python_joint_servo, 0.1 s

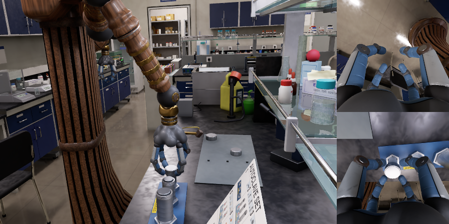R joints 83 107 -147 121 73 -34 -172, 350 -568 107, 0 0 -100, -86 -51 0, 58, tips 0 -39 179, 39 0 179, 0 39 179, -39 0 179. L joints -8 -57 96 132 67 -115 108, -56 635 284, 0 0 -100, 90 -43 0, 60, tips 0 40 179, 39 0 178, 0 -39 178, -39 0 178. Torso joints 516. Base. Camera 307 -1538 606, 4 96 -27, 100 -6 -4
right.servo_j([1.443, 1.868, -2.562, 2.118, 1.266, -0.585, -2.998])
right.gripper.move(0.058)
right.move_thumb(0.000, -0.039, 0.179)
right.move_index(0.039, 0.000, 0.179)
right.move_middle(0.000, 0.039, 0.179)
right.move_ring(-0.039, 0.000, 0.179)
left.servo_j([-0.138, -0.999, 1.668, 2.309, 1.176, -2.011, 1.879])
left.gripper.move(0.060)
left.move_thumb(0.000, 0.040, 0.179)
left.move_index(0.039, 0.000, 0.178)
left.move_middle(0.000, -0.039, 0.178)
left.move_ring(-0.039, 0.000, 0.178)
torso.move(0.516)
base.move(0.000, 0.000, 0.000)

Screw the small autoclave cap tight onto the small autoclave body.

right.servo_j([1.443, 1.868, -2.561, 2.119, 1.268, -0.586, -2.993])
right.gripper.move(0.056)
right.move_thumb(0.000, -0.037, 0.179)
right.move_index(0.037, 0.000, 0.179)
right.move_middle(0.000, 0.037, 0.179)
right.move_ring(-0.037, 0.000, 0.179)
left.gripper.move(0.059)
left.move_thumb(0.000, 0.040, 0.178)
left.move_index(0.040, 0.000, 0.179)
left.move_middle(0.000, -0.040, 0.179)
left.move_ring(-0.040, 0.000, 0.179)
